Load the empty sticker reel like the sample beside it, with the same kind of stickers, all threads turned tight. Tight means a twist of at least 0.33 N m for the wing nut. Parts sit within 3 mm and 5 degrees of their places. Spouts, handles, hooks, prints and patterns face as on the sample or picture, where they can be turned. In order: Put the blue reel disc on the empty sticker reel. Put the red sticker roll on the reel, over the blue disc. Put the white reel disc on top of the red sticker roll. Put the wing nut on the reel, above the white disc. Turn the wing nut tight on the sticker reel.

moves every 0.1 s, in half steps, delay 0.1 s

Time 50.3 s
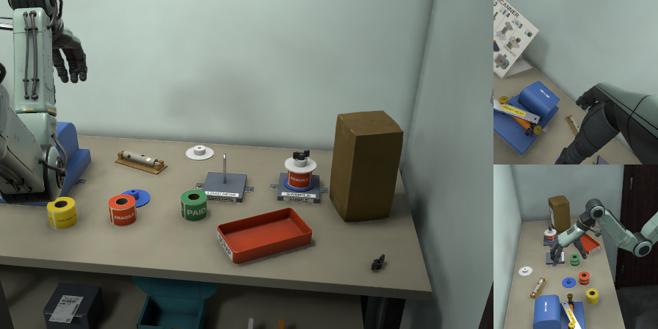C529 R395613540500600500497500600115t519487648i527625649m505626650r484626645e410618452

hold
B504500500
B515500500
B529500500
B541500500
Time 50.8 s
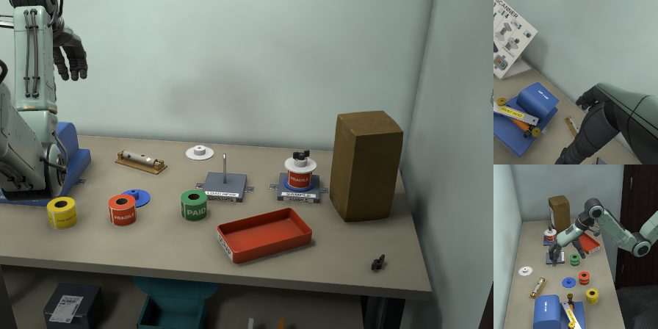C529 R395612545500600501497499600115t519487648i527625649m505626650r484626645e410618458

B546500500
B546500500
B540500500
B530500500
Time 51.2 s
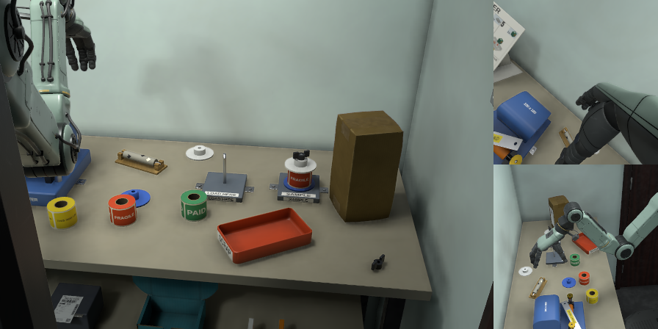C529 R395614568500600500497500600115t519487648i527625649m505626650r484626645e409618478

B515500500
hold
hold
hold
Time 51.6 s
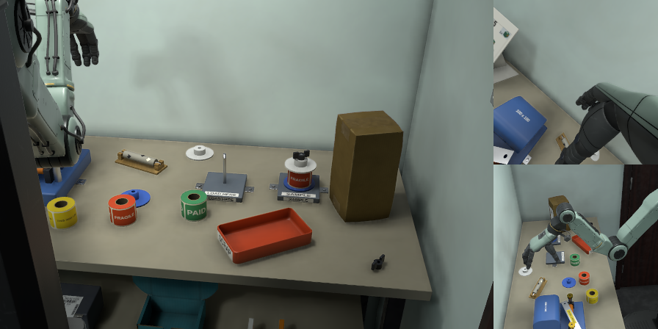C529 R394613570500600500497500600115t519487648i527625649m505626650r484626645e409618482

hold
hold
R508510498500506500500t500502501i500498501m500498500r500498500
R518516487500514500500t500505501i500495501m500494500r500495500
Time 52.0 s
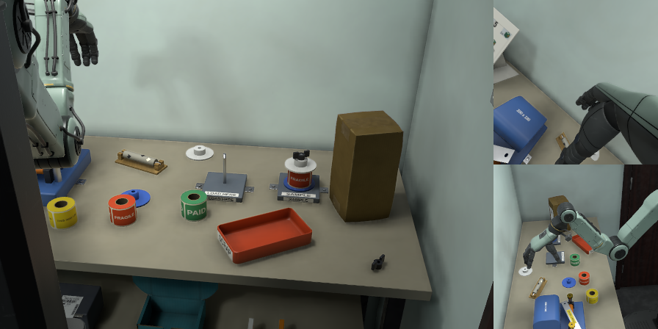C529 R395614570500600500499500600115t519488648i527624649m505625650r484626645e409619481

R528526475500522500500t500508501i500492501m500491500r500492500
R535538471500528500500t500510500i500491500m500490500r500490500
R542546472500532500500t500510500i500490500m500490500r500489500
R544548471500534500500t500510500i500490500m500490500r500489500
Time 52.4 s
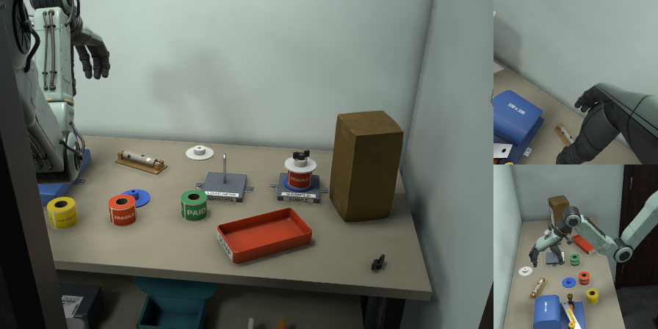C529 R403622564500600500519500598093t520500649i527612650m505613650r484613645e411625474

R545548469499534498500t500510500i500490500m500490500r500490500
R544546467499534498500t500511500i500490500m500489500r500490500
R544546467500534500500t500511500i500490500m500489500r500490500
R545548469499534498500t500503500i500499500m500499500r500495500
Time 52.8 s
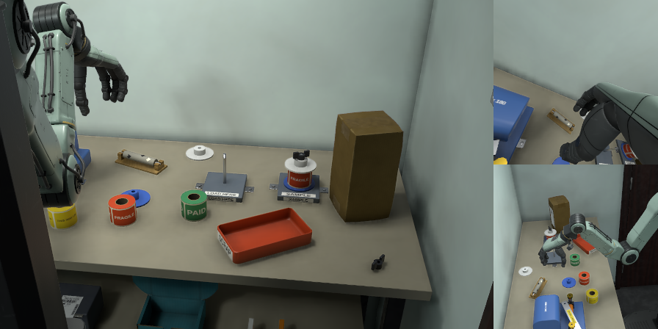C529 R413632557499600501545500589066t520513649i527599650m505599650r484600645e412632464

R543548469499534498500t501516499i500492499m500496499r500495500
R543548469500534500500t500501500i500498500m500497500r500498500
R545546469500534500500t500501500i500497500m500496500r500498500
R545546469499534498500r500499500
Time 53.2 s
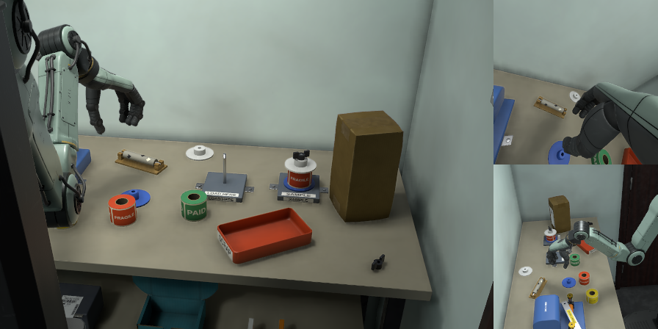C529 R422643550499600501567500575057t520519649i527595650m505595650r484596645e414636455

R540544469497534499500m500499500
R536540473497530499500
R529530481499522498500
R520520486500514500500
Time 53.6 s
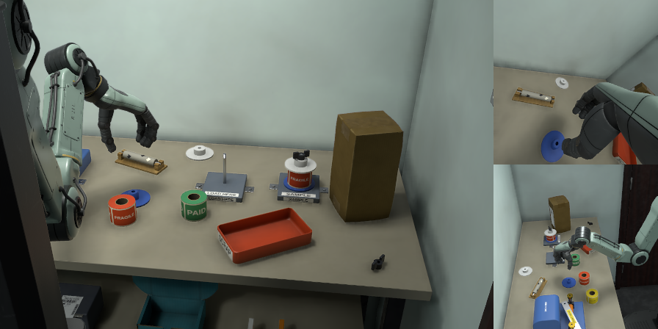C529 R431652545500600500582500558057t520518649i527594650m505595650r484595645e416639450

R510510493500506500500
hold
hold
hold
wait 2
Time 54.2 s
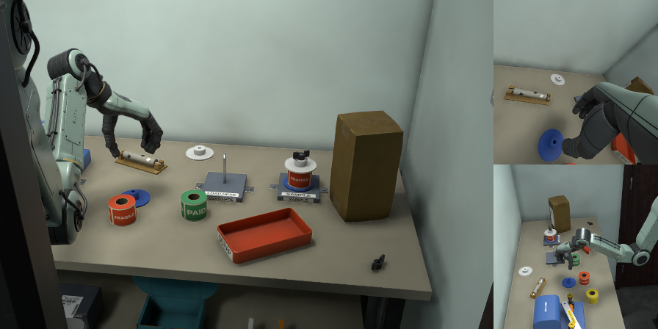C529 R432653544500600500583500556057t520518649i527594650m505595650r484595645e416639449

R500504500
R500516500e500516500
R500532500e500534500
R500544500e499542498
R500548500e500542496
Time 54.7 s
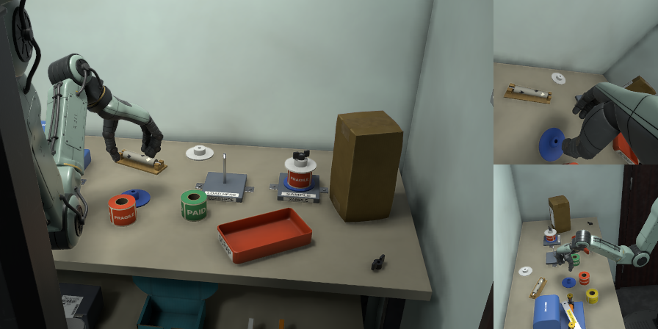C529 R432658544500600500583500556057t520518649i527594650m505595650r484595645e416645449

R499546498e501542497
R499542498e500542500
R500540500e500542500
R500538500e499540503
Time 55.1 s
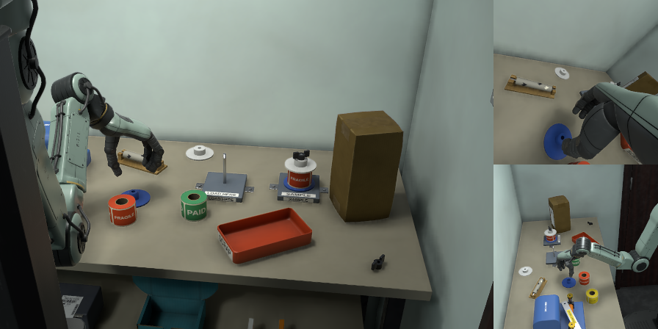C529 R432668543500600500583500556057t520518649i527594650m505595650r484595645e416654448

R500526500e499536507
hold
R500500500
hold
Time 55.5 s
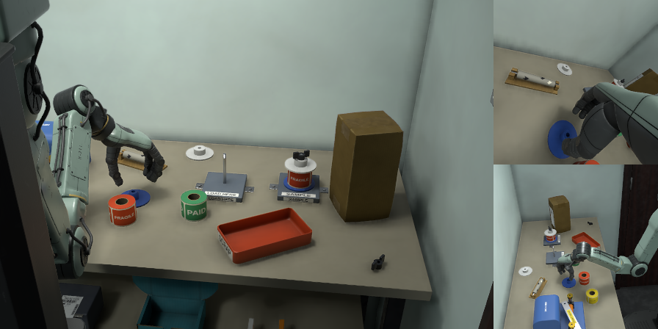C529 R432673544500600500583500556057t520518649i527594650m505595650r484595645e416659449

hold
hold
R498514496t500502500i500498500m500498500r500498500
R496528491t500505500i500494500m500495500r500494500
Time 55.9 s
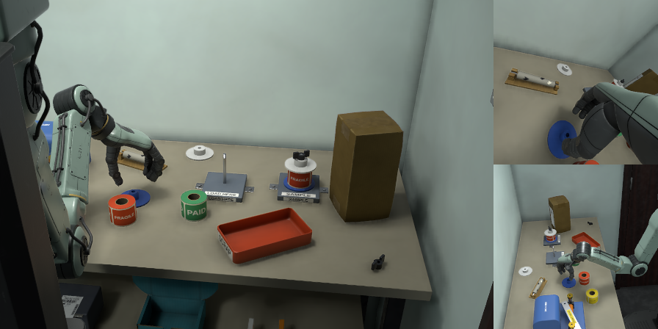C529 R432673544500600500583500556056t520518649i527594650m505594650r484595645e416659448

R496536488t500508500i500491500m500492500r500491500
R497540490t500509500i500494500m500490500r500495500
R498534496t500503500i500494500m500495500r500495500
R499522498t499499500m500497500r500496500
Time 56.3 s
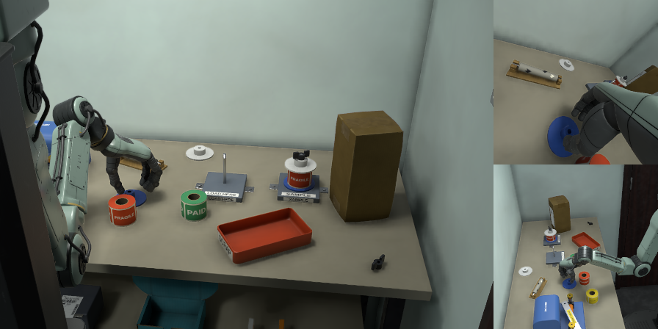C529 R431681541500600500583500556039t520527649i527586650m505584650r484587646e416661443

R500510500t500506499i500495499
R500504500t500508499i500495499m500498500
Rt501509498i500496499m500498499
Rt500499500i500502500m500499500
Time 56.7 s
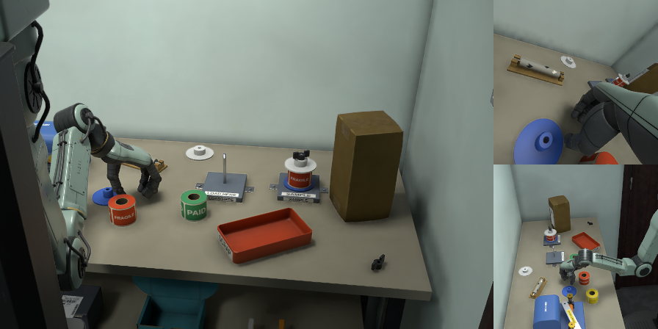C529 R431683541500600500583500556029t520533648i527579649m505582650r484583645e416661443

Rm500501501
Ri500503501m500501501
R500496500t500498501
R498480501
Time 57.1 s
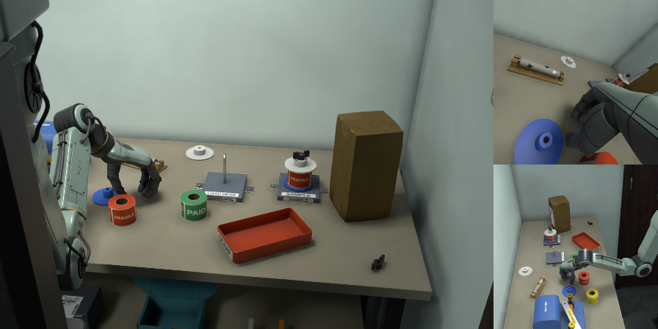C529 R431683541500600500583500556033t520531648i527582650m505583650r484583645e416661443

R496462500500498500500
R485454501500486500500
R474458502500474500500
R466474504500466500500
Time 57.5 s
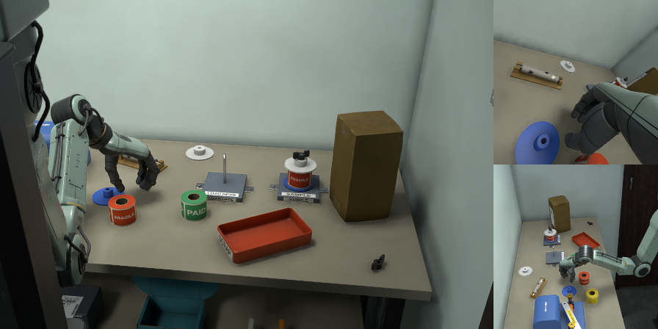C529 R428675542500600500579500562033t520530649i527582650m505583650r484583645e416660445

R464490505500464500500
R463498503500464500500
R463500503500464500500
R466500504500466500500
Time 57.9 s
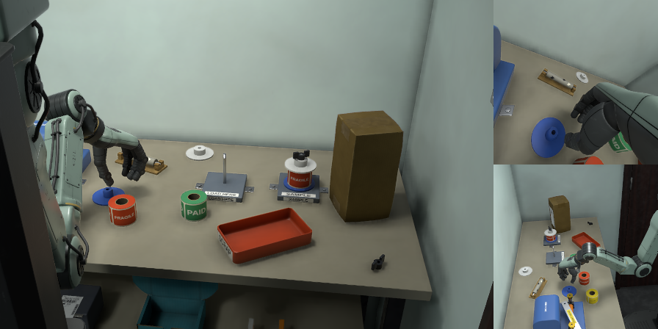C529 R420673542501600500559500581033t520530649i527582650m505583650r484583645e416661443

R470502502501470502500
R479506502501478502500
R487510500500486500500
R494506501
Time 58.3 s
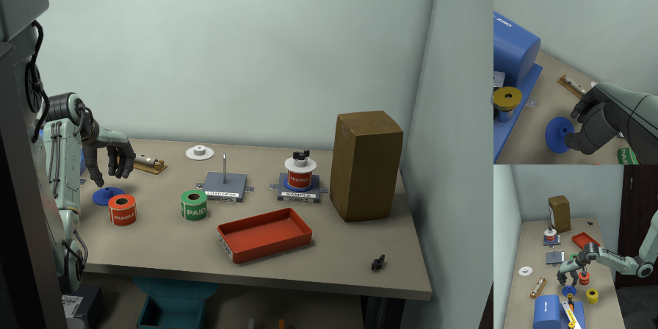C529 R415674543501600500541500591033t520530649i527582650m505583650r484583645e416662441

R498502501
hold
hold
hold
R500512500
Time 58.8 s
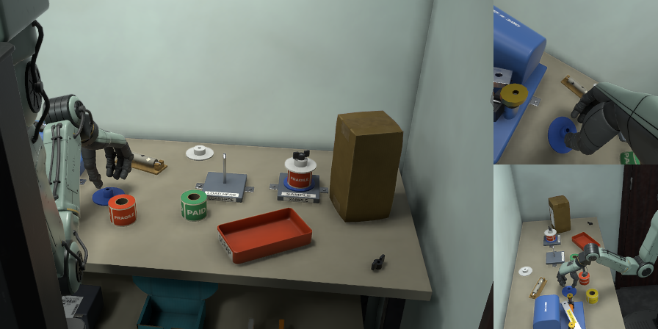C529 R414674543501600500540500592033t520530649i527582650m505583650r484583645e416662441

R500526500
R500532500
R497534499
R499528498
